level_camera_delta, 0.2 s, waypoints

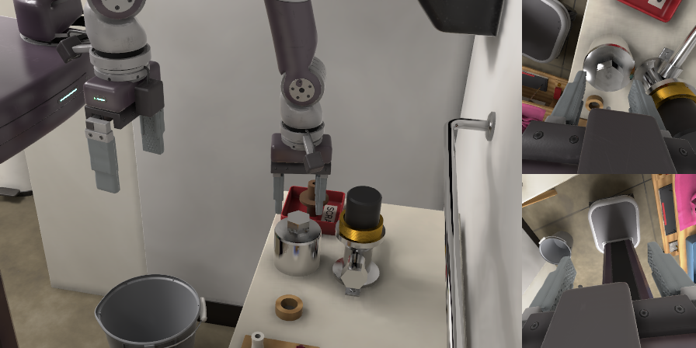R -160 440 744, 0 100 0, -40 0 -92, 94. L 70 637 942, 0 100 0, 100 0 -4, 56. Camera 758, 1 52 85, 100 -1 0

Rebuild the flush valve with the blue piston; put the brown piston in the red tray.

R500500500 L500500500500500500500
